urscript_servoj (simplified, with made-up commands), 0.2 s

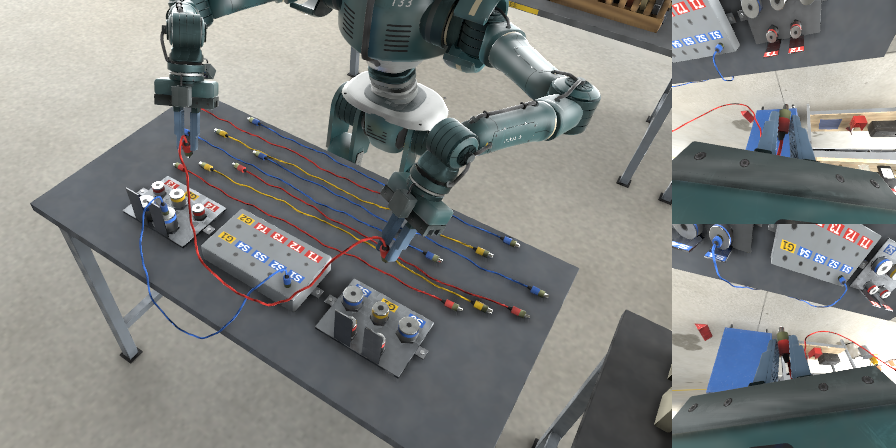R joints 83 31 -64 83 70 -85 17, 612 -126 346, 43 22 -88, -50 87 -2, 15. L joints 98 55 -87 80 90 -70 2, 613 330 341, 45 -17 -87, 39 92 2, 16. Torso joints 492. Base. Camera 1171 571 1069, -57 -35 -74, -55 83 3
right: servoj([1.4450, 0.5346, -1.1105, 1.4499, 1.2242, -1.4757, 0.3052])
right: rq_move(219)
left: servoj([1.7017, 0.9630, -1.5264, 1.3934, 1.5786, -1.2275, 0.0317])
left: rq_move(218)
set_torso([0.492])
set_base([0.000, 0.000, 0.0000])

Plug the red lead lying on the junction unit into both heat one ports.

right: servoj([1.3753, 0.4583, -1.1618, 1.5474, 1.0611, -1.4192, 0.5720])
right: rq_move(255)
left: servoj([1.6308, 1.0077, -1.5436, 1.4844, 1.4810, -1.1029, 0.1991])
left: rq_move(255)
